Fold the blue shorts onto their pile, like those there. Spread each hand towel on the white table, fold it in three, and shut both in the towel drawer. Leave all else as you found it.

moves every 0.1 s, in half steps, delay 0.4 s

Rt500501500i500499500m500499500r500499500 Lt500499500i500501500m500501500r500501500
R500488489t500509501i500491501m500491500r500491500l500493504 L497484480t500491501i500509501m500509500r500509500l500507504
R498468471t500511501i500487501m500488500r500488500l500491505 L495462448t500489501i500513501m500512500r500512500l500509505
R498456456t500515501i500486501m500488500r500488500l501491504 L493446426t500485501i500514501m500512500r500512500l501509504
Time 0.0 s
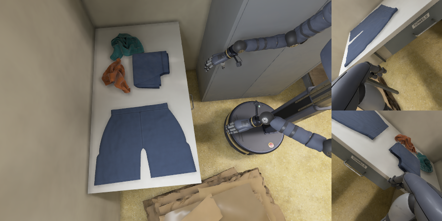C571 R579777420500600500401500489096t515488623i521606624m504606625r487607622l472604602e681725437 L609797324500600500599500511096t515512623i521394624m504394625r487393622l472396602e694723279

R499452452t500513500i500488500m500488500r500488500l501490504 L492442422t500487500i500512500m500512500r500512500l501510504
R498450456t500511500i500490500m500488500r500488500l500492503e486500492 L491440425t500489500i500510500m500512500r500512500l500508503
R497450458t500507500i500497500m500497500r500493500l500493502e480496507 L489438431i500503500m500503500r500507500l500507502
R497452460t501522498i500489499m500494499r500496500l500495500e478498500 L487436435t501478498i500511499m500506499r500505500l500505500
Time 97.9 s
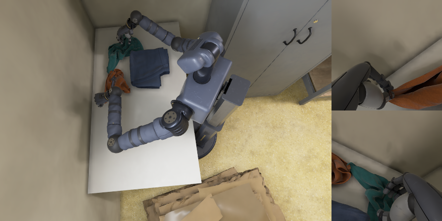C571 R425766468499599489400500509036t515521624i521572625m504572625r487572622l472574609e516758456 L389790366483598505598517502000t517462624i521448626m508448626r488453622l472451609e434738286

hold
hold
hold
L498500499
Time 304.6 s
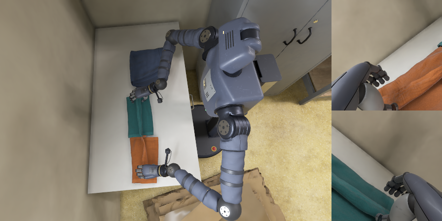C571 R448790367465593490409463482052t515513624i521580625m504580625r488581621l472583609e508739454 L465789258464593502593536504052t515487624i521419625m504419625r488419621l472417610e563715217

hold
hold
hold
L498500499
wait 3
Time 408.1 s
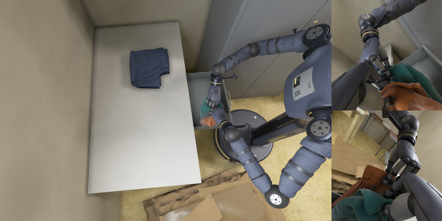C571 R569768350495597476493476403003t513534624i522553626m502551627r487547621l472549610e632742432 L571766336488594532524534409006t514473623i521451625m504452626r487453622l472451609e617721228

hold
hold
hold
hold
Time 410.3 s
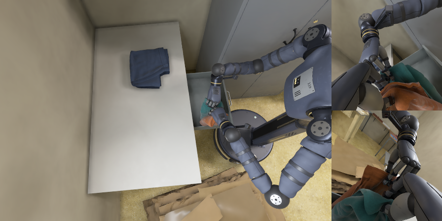C571 R569768350495597476493475403003t513534624i522553626m502551627r487547621l472549610e639754409 L571765336488594532524534409006t514473623i521451625m504452626r487453622l472451609e616721228

R497516540506500500500e496488552 L501500503
R498518538504500500500e498486549 L499500504
R498520533504500500500e501490535
R498522527504500500500 L499498502
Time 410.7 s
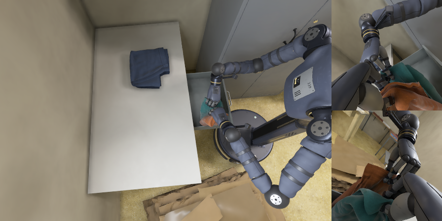C571 R569769353494597477492477403003t513534624i522552626m502551627r487547621l472549610e639754411 L571765336488594532524534409006t514473623i521451625m504452626r487453622l472451609e617721228

R497524523507500498500
R499526523507502498500 L501500503498500499500
R499528523509502499500 L501500503
R500530522509500499500i496471485 L500498504498500499500
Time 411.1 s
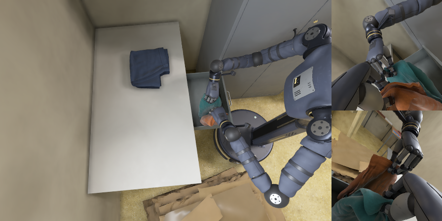C571 R568773360495598481493480402003t513534624i522552626m502551627r487547621l472549610e639751421 L571765337488594532524534409006t514473623i521451625m504452626r487453622l472451609e616721228

R499532519506500500500 L500498504498500499500
R500534517506502500500
R502536518509502499500 L501500503498500499500
R500538515509502499500 L502500505
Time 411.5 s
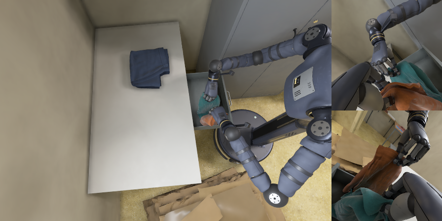C571 R568779366495599486492486401003t513534624i522552626m502551627r487547621l472549610e640751423 L571765337488594531524533409006t514473623i521452625m504452626r487453622l472451609e616722229

R502542512506500500500 L502500505498500499500
R503540510506500500500 L500500504
R502526505
hold
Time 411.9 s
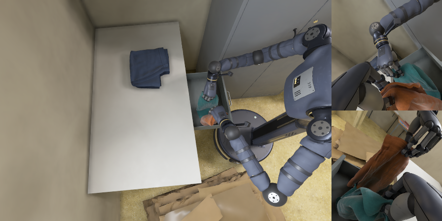C571 R568786370496600492491491401003t513533624i522552626m502551627r487547621l472549610e641751424 L571765338489595530524532408006t514473623i521452625m504452626r487453622l472451609e615722229

hold
hold
hold
hold
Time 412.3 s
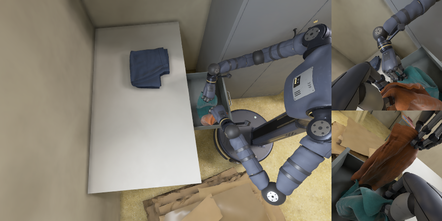C571 R568793371496600495491495401003t513533625i522552626m502550627r487547621l472549610e643752424 L571765339489595529524531408006t514473623i521452625m504452626r487453622l472451609e615723230

hold
hold
hold
hold
hold
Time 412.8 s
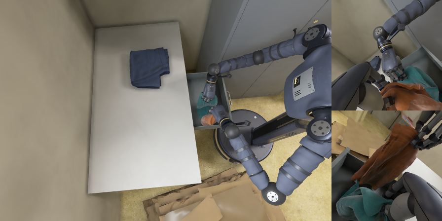C571 R568793371496600495491494401003t513533625i522552626m502550627r487547621l472549610e643752424 L571765339489595529524531408006t514473623i521452625m504452626r487453622l472451609e615723230

hold
hold
hold
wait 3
Re501508486
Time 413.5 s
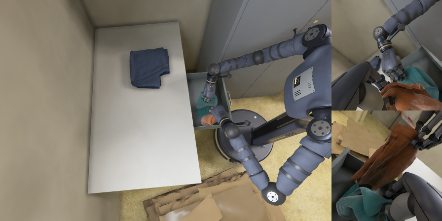C571 R568793371496600495491494401003t513533625i522552626m502550627r487547621l472549610e643752424 L571765339489595529524531408006t514473623i521452625m504452626r487453622l472451609e615723230

Re508516464
Re510518452
Re510516448
Re506512457
L502500501
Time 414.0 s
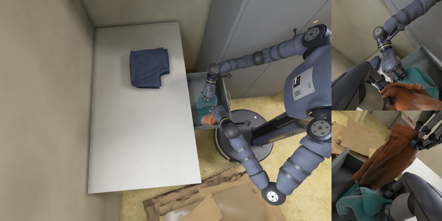C571 R568793371496600495491494401003t513533625i522552626m502550627r487547621l472549610e643753423 L571765339489595529524531408006t514473623i521452625m504452626r487453622l472451609e615723230

hold
hold
hold
hold
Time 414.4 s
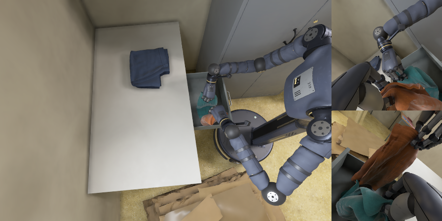C571 R568793371496600495491494401003t513533625i522552626m502550627r487547621l472549610e645756413 L571765339489595529524531408006t514473623i521452625m504452626r487453622l472451609e615723230

hold
R497514523507500498500e497494525 L499500502498500499500
R498528544513500499500e492486553 L500500506
R498534555515500500500e492482557 L501500509498500499500
R498536555513500499500e495486539 L501500509496500499500
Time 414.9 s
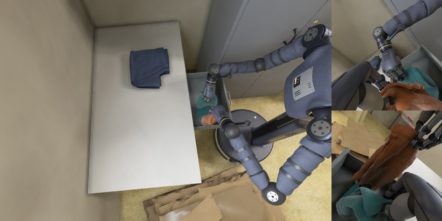C571 R568793371496600495491494401003t513533625i522552626m502550627r487547621l472549610e645756413 L572765339489595529524531408006t514473623i521452625m504452626r487453622l472451609e615723230

R497536551513500499500 L500500506
R498536549515500500500 L499500504497500501500
R498536549515500500500 L500500504
R497536551513500499500 L502500507498500499500
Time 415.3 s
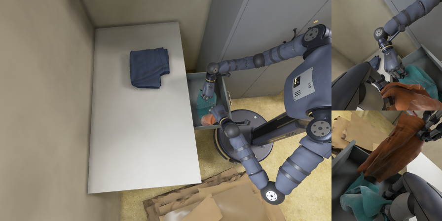C571 R568798379496600503491502400003t513533625i522552626m502550627r487547621l472549610e644754421 L572766340489595528524530408006t514473623i521452625m504452626r487453622l472451609e614724231

R496536552513500499500 L500500506
R496536552513500499500 L500500506498500499500
R497538551513500499500 L500500504496500499500
R498538549513502499500t508547474 L501500503
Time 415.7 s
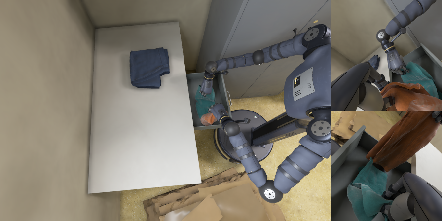C571 R567806390497599513491512401002t514533625i522551626m502550626r487547621l472549610e644752425 L571766341489596527524528407006t514473623i521452625m504452626r487453622l472451609e613725233

R496538548513500499500 L500500504498500499500
R496540548513500499500 L500502504498500499500
R498540549513500499500 L500500504
R497538546513500501500 L500500504498500499500
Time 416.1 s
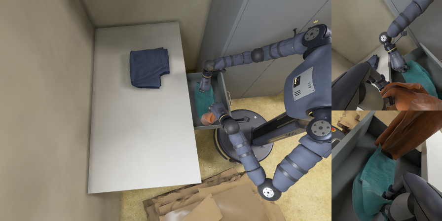C571 R567814402499598522491522403002t514533625i522551626m502550626r487547621l472549610e642750428 L571766342490596525524527407006t514473623i521452625m504452626r487453622l472451609e612726234

R497522529508500501500
hold
hold
hold
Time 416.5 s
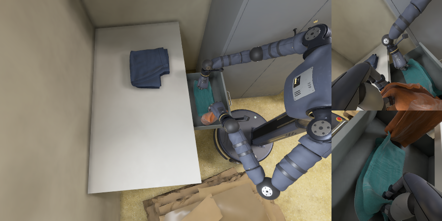C571 R566823413500595531491531405002t514533625i522551626m502550626r487547621l472549610e640749429 L571766343490597524524525406006t514473623i521452625m504452626r487453622l472451609e611726235

hold
hold
hold
hold
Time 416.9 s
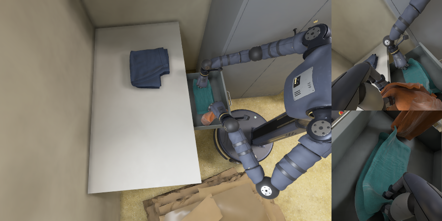C571 R566826417499594534491534406002t514533625i522551626m502550626r487547621l472549610e639748429 L572766343491597523524525406006t514473623i521452625m504452626r487453622l472451609e611726236

hold
hold
hold
hold
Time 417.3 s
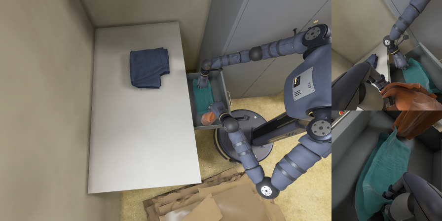C571 R566826417499594534491534406002t514533625i522551626m502550626r487547621l472549610e639748429 L572766343491597523524525406006t514473623i521452625m504452626r487453622l472451609e611726236

hold
hold
hold
hold
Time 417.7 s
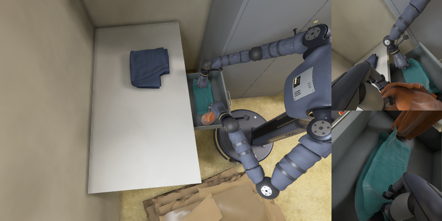C571 R566826417499594534491534406002t514533625i522551626m502550626r487547621l472549610e639748429 L572766343491597523524525406006t514473623i521452625m504452626r487453622l472451609e611726236

R500514500
R501526498498500499500 L501500498
R501526496496500500500
R500520496 L501500498
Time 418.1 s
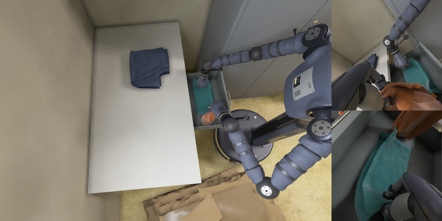C571 R566826417499594534491534406002t514533625i522551626m502550626r487547621l472549610e639748429 L572766343491597523524525406006t514473623i521452625m504452626r487453622l472451609e611726236

R500514494496500500500 L501498498
R501508492493500502500 L501498496
R503504488493498502500 L500498496
R504504484494498500500 L500500496
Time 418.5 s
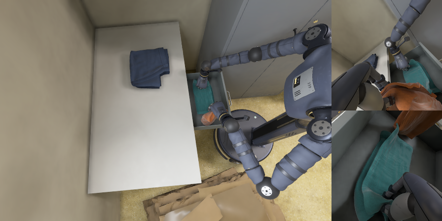C571 R566830416500595533491532406002t514533625i522551626m502550626r487547621l472549610e638748427 L572766343491597523524525406006t514473623i521452625m504452626r487453622l472451609e611726236

R504504478494498500500 L500498496
R504504474493500502500 L500498494
R505502470491500501500 L502498494
R505502470492498499500 L502498494
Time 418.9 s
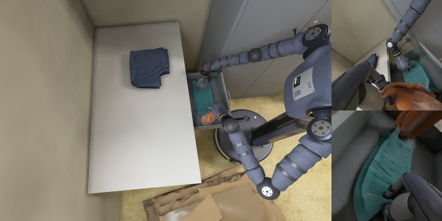C571 R566832414499596528491528404002t514533625i522551626m502550626r487547621l472549610e637749426 L572766342491597523524525406006t514473623i521452625m504452626r487453622l472451609e611726235

R504504480
R503504493 L499500497498500499500
R503502499
hold
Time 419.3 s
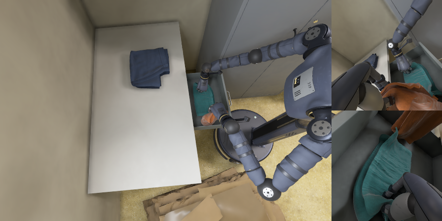C571 R567832409498597523492523403002t514533625i522551626m502550626r487547621l472549610e638750425 L572766341491597523524525406006t514473623i521452625m504452626r487453622l472451609e612725234

hold
hold
hold
L497498501
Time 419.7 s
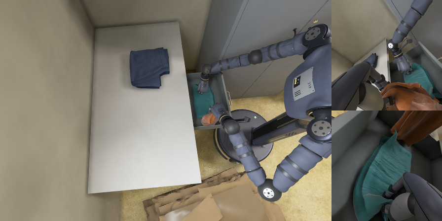C571 R567832406498598521493521403002t514533625i522551626m502550626r487547621l472549610e638750424 L572766341491597523524524406006t514473623i521452625m504452626r487453622l472451609e612725234

hold
hold
hold
hold
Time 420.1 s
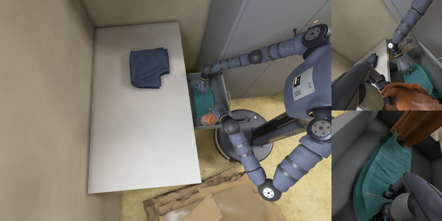C571 R567832406498598521493521403002t514533625i522551626m502550626r487547621l472549610e638750424 L572766341491597523524524406006t514473623i521452625m504452626r487453622l472451609e612725234

hold
hold
hold
R500502504498500499500t507544477i496474486m503486492r500501501l500501500
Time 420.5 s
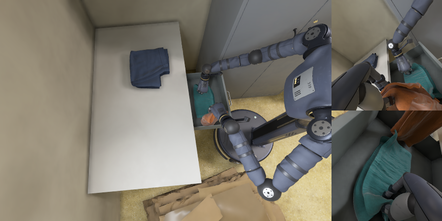C571 R567832406498598521493521403002t514533625i522551626m502550626r487547621l472549610e638750424 L572766341491597523524524406006t514473623i521452625m504452626r487453622l472451609e612725234

R502502507t504527489i498490495m502500497r499511502l498508501
R501500509t502497499i500515500m500517500r499527502l497525502
R501500509t501477500i499527500m500527499r498536501l500533500
R498500510497500501500t501472500i499525499m501525499r500525499
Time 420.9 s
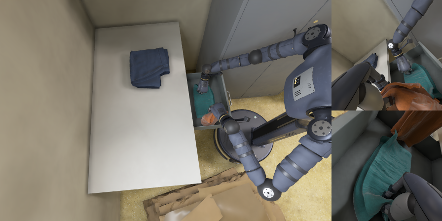C571 R567832406498598521493521402002t514533625i522551626m502550626r487547621l472549610e638750424 L572766341491597523524524406006t514473623i521452625m504452626r487453622l472451609e612725234

R501500509t501475499i499526497m502522498r502513498
R501500509t500491499i499520496m502518497r502507497l501505498
R500500506498498499500t500499500i500515497m501514498r502504499
R499500508t500503501r500501500
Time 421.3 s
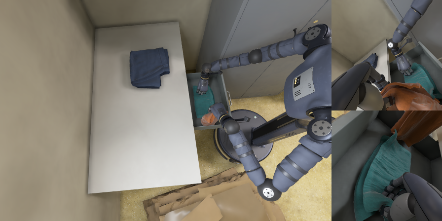C571 R567832408498598520493520402030t515524625i521569626m503569626r486576624l470576611e638750425 L572766341491597523524524406006t514473623i521452625m504452626r487453622l472451609e612725234

R499500508i500503501m500504501
R501498509500500500500i500499501m500500501r499498500
R501498509i500496502m500497502
R500500506i500494502m500495502r500499500
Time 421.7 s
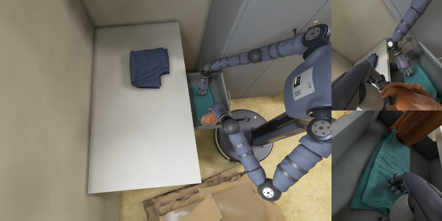C571 R567832410498598518494518402067t515509624i521591623m505590623r488586621l472585609e638749425 L572766341491597523524524406006t514473623i521452625m504452626r487453622l472451609e612725234

R499500504500500500500i500494502m500495502
Ri500494501m500495501
Ri500494501m500495501
Ri500495500m499496500
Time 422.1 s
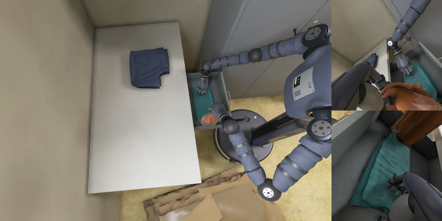C571 R567831411498598518494517402065t515510625i521591624m505590624r487584621l472585609e638749426 L572766341491597523524524406006t514473623i521452625m504452626r487453622l472451609e612725234

Ri500496500m499497500
hold
hold
hold
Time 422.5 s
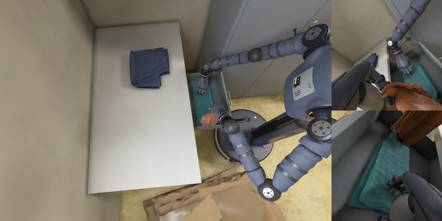C571 R567831411498598517494517402059t515510625i521584626m505584626r487583621l472585609e638749426 L571766341491597523524524406006t514473623i521452625m504452626r487453622l472451609e612725234

R501498496
R500490489498502499500e507506492
R501480481496504500500e512512492
R500466472496506500500i500501500m500501500e520514493
R503454471496508500500i500502500e524514494
R505446470494510500500e529516492
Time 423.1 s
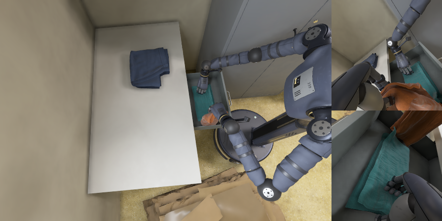C571 R567831411498598518494517402056t515511625i521581625m504582626r487583621l472585609e638749426 L571766341491597523524524406006t514473623i521452625m504452626r487453622l472451609e612725234

R508438473494514500500e532518491
R513432479496516499500e536520491
R518428488498518499500e538518491
R521430495500520500500e537516493
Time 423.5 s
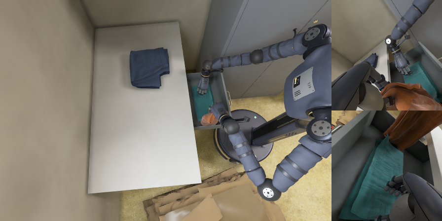C571 R567824406498599514489514402056t515511625i521582625m504582626r487583621l472585609e642751425 L571766341491597523524524406006t514473623i521452625m504452626r487453622l472451609e612725234

R523434503500520500500e535514492
R525442508501520498500e531512493
R522452509503516499500e526508493
R519464507502514501500e521506495
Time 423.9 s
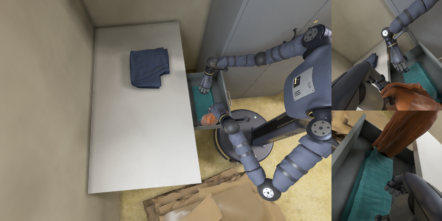C571 R570810401500599512478511403057t515511625i521583625m504583626r487583621l472585609e650755423 L571766341491597523524524406006t514473623i521452625m504452626r487453622l472451609e612725234

R513476505500510500500e514504497
R507490503
hold
R500500500
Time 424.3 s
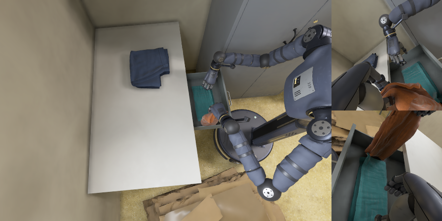C571 R575797403501599512465512407057t515511625i521583625m504583626r487583621l472585609e657758421 L572766341491597523524524406006t514473623i521452625m504452626r487453622l472451609e612725234

hold
hold
hold
R501500498
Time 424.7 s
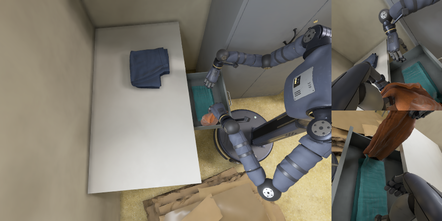C571 R577794403502599512460512409057t515511625i521583625m504583626r487583621l472585609e659759421 L571766341491597523524524406006t514473623i521452625m504452626r487453622l472451609e612725234

R503502493497498501500
R511508483490494503500
R519512473483490504500
R526516461478486506500
R533516450471484508500
R540514443463484511500e545510490
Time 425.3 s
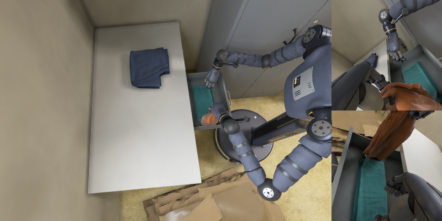C571 R577794403501599512461511409057t515511625i521583625m504583626r487583621l472585609e659759421 L571766341491597523524524406006t514473623i521452625m504452626r487453622l472451609e612725234

R545510436459484516500e555508492
R549504436456488519500e562508486
R550498438451494521500e566506479
R548490444447500524500e571502479
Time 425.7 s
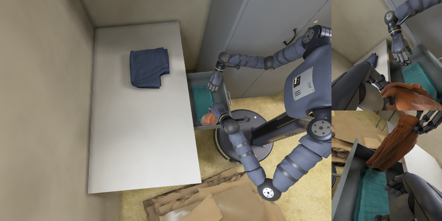C571 R582797394496600496470495405057t515511625i521583625m504583626r487583621l472585609e665760418 L572766341491597523524524406006t514473623i521452625m504452626r487453622l472451609e612725234

R546484454448510527500e575498478
R544478466448518527500e580494478
R540474481451526526500e581490476
R535476499456536524500e581484476
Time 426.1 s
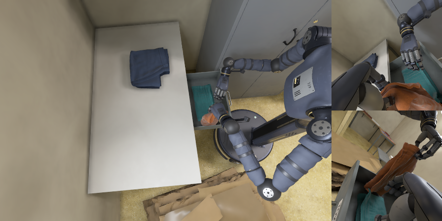C571 R591798379485592463481460410057t515511625i521583625m504583626r487583621l472585609e678762415 L572766341491597523524524406006t514473623i521452625m504452626r487453622l472451609e612725234

R530480516462544519500e579480475
R531486531468548515500e576476476
R532494545474550511500e573472477
R533502554479552505500e569470478
